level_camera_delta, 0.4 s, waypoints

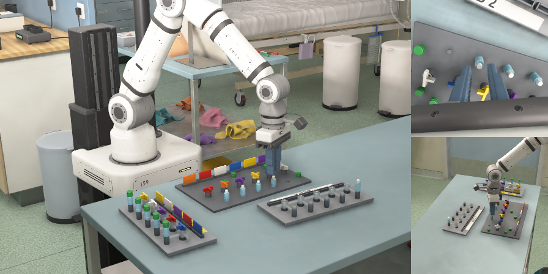R 166 681 1641, 1 100 -1, -57 0 -82, 22. Base. Camera 1604, -1 34 94, 100 3 0

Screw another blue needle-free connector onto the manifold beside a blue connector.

R500535500500500500500 B500500500
